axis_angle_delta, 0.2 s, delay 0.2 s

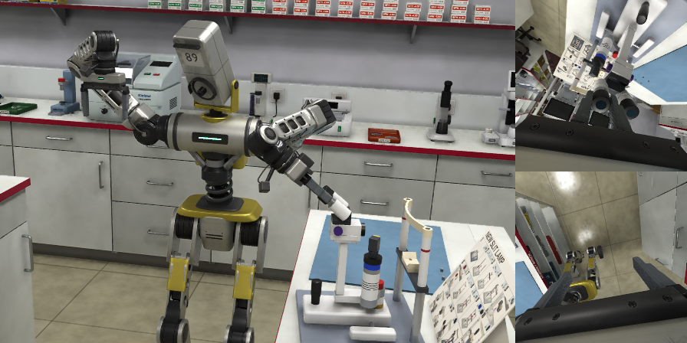R 301 -269 483, 0 0 -100, 0 -100 0, 110. L 529 398 366, -12 76 -64, -94 -29 -17, 29. Base. Camera 1999 473 846, -95 -16 -28, -18 98 4

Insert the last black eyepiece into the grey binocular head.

right position: 0.0 0.0 0.0
left position: -0.1 0.8 -0.8; rotation: 0.36 0.63 0.69 0.1; gripper: 0.0
base: 0.0 0.0 0.0
